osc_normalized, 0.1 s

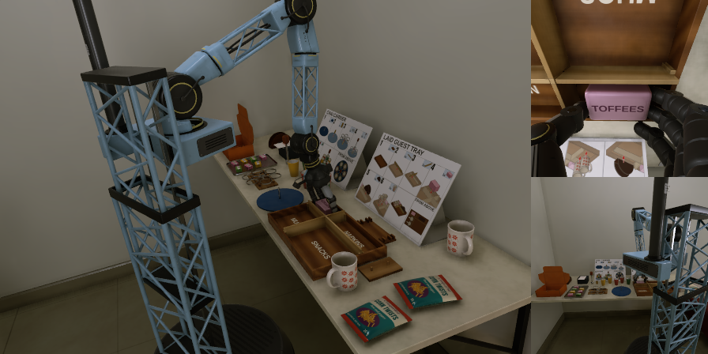R 511 -208 59, 23 -13 -96, 48 87 0, 84, tips 0 -56 176, 30 50 178, 0 51 178, -30 35 176. Base. Camera -603 -1088 822, 62 68 -40, 70 -71 -12

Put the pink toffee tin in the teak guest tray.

[0.000, 0.000, -0.007, 0.000, 0.000, 0.000, 0.10, 0.000, 0.000, 0.000, 0.000, 0.000, 0.000, 0.000, 0.000, 0.000, 0.000, 0.000, 0.000, 0.000, 0.000, 0.000]
